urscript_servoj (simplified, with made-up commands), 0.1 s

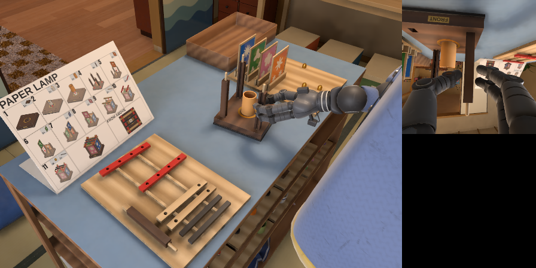R joints 51 68 -116 124 42 -24 -37, 607 -261 132, 81 41 -41, -44 90 2, 31, tips 0 -27 176, 15 26 178, -15 26 178. Torso joints 915. Base. Camera 29 404 797, 60 -43 -68, -58 -81 0
servoj([0.8880, 1.1908, -2.0291, 2.1567, 0.7249, -0.4102, -0.6469])
rq_move(204)
set_thumb([0.000, -0.027, 0.176])
set_index([0.015, 0.026, 0.178])
set_middle([-0.015, 0.026, 0.178])
set_torso([0.915])
set_base([0.000, 0.000, 0.0000])

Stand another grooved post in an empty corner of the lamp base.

servoj([0.8965, 1.1983, -2.0304, 2.1539, 0.7037, -0.3914, -0.6381])
rq_move(194)
set_thumb([0.000, -0.032, 0.176])
set_index([0.015, 0.031, 0.178])
set_middle([-0.015, 0.031, 0.178])
set_base([0.000, 0.000, -0.0002])
